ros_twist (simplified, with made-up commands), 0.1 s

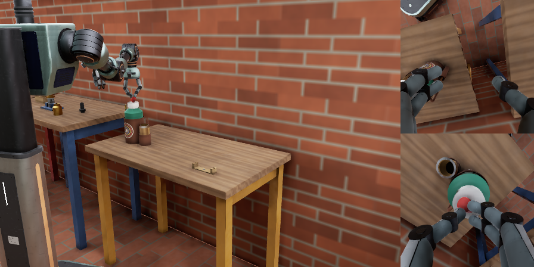R 668 -107 266, 0 0 -100, -35 94 0, 2, tips 0 -11 146, 12 9 147, -12 9 147. L 676 103 310, 2 -1 -100, 66 75 0, 70, tips 0 44 145, 12 -43 146, -12 -43 146. Base. Camera -1116 -999 623, 92 27 -28, 27 -96 -1

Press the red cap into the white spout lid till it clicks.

right_twist: {linear: {x: 0.000, y: 0.000, z: 0.000}, angular: {x: 0.00, y: 0.00, z: 0.00}}
right_gripper: {position: 0.000}
right_thumb: {thumb_x: 0.000, thumb_y: 0.000, thumb_z: 0.000}
right_index: {index_x: 0.000, index_y: 0.000, index_z: 0.000}
right_middle: {middle_x: 0.000, middle_y: -0.014, middle_z: 0.000}
left_twist: {linear: {x: 0.000, y: 0.000, z: 0.000}, angular: {x: 0.00, y: 0.00, z: 0.00}}
left_gripper: {position: 0.071}
left_thumb: {thumb_x: 0.000, thumb_y: 0.000, thumb_z: 0.000}
left_index: {index_x: 0.000, index_y: 0.000, index_z: 0.000}
left_middle: {middle_x: 0.000, middle_y: 0.000, middle_z: 0.000}
cmd_vel: {linear: {x: 0.000, y: 0.000}, angular: {z: 0.00}}
